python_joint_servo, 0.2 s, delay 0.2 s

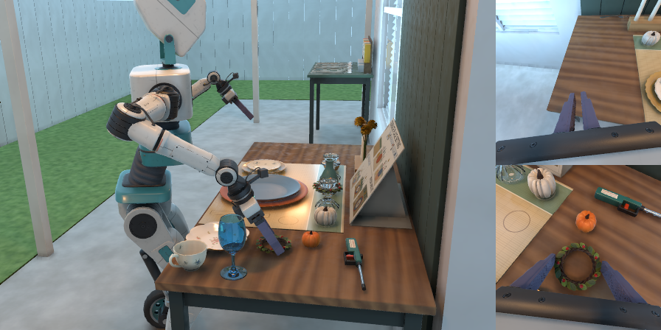R joints 79 112 -109 107 -88 31 -12, 341 -572 25, 50 2 -86, 4 -100 0, 104. L joints -16 53 40 121 -116 82 2, 443 480 170, 66 -4 -75, -6 -100 0, 13. Torso joints 332. Base. Camera 84 -1848 679, 14 94 -31, 99 -15 -3
right.servo_j([1.381, 1.951, -1.907, 1.860, -1.530, 0.538, -0.213])
right.gripper.move(0.104)
left.servo_j([-0.277, 0.922, 0.695, 2.112, -2.029, 1.426, 0.028])
left.gripper.move(0.013)
torso.move(0.332)
base.move(0.000, 0.000, 0.000)

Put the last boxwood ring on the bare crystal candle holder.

right.servo_j([1.432, 1.912, -1.777, 1.927, -1.573, 0.714, -0.140])
right.gripper.move(0.099)
left.servo_j([-0.278, 0.920, 0.695, 2.112, -2.030, 1.425, 0.026])
